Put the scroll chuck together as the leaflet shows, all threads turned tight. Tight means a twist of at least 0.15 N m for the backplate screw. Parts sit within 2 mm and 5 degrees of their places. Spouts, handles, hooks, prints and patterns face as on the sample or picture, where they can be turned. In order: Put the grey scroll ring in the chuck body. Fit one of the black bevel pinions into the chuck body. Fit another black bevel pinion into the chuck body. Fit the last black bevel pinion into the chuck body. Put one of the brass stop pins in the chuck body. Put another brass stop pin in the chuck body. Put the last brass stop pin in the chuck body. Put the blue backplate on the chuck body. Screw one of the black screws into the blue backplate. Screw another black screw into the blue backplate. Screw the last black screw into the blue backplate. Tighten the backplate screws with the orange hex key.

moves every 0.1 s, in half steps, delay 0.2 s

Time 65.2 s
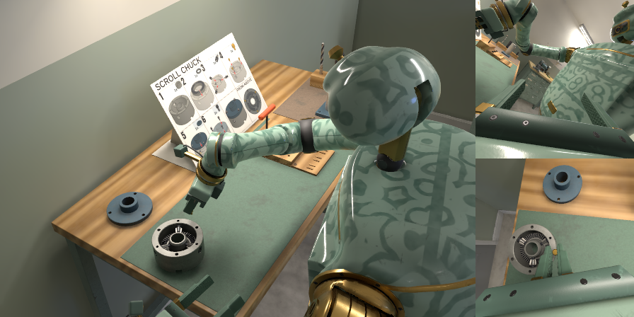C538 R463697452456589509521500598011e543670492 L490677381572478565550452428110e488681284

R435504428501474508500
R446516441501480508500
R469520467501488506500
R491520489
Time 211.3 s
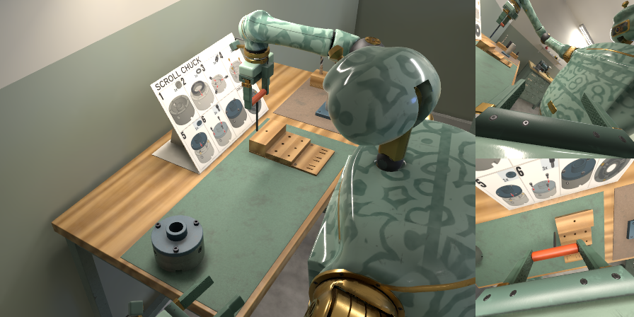C538 R509669533500600501555499583083e579627514 L490677381572478565551452428110e488680284

R452500396498502500500
R452500396
R452500396
R454500396
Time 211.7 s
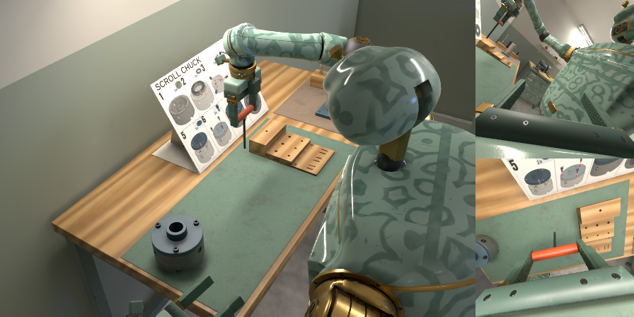C538 R500669511500600501556500583083e572626514 L490677381572478565551452428110e488681284

R454498398e439484488
R452498398
R452498400500500500500
R454498400
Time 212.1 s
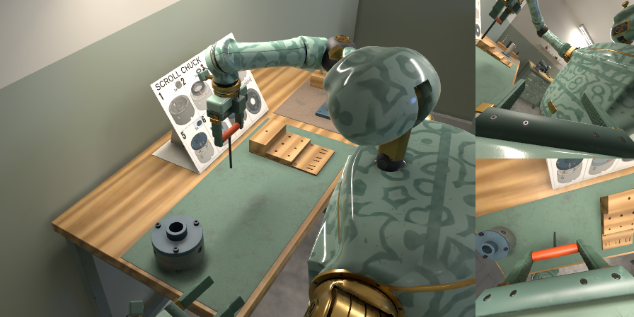C538 R490669489500600500556500583083e560624512 L490677381572478565550452428110e488681284

R454498398
R454498400
R455498402
R452498400500502502500
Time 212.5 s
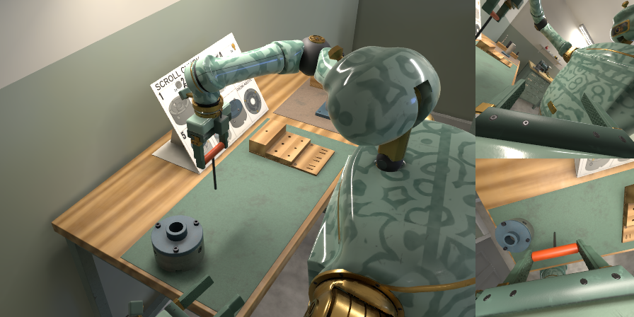C538 R480669468501600500556499583083e544621506 L490677381572478565551452428110e488681284

R452498398
R454496398
R455498402
R457506410
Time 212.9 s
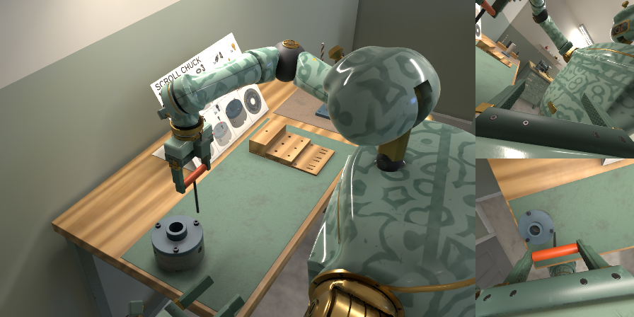C538 R470669447501600501557499582083e527619494 L490677381572478565550452428110e488681284

R465512423
R480518454
R492518483
R500512500
